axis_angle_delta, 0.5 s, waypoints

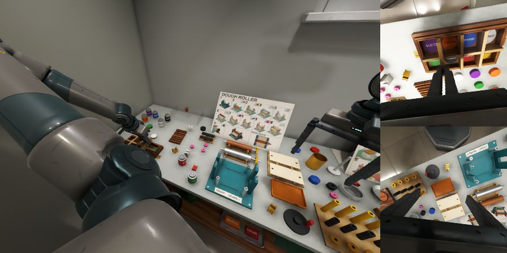R 575 32 266, 0 0 -100, 0 100 0, 128. L 205 647 75, 29 16 -94, -50 87 0, 7. Base. Head 55 38. Camera 103 73 607, 45 64 -62, 82 -58 0

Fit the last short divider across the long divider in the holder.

right position: 0.0 0.0 0.0; rotation: 0.73 -0.69 -0.03 0.1
left position: -0.2 -0.1 -1.1; rotation: -0.78 0.62 0.10 0.6; gripper: 0.0
base: 0.0 0.0 0.0
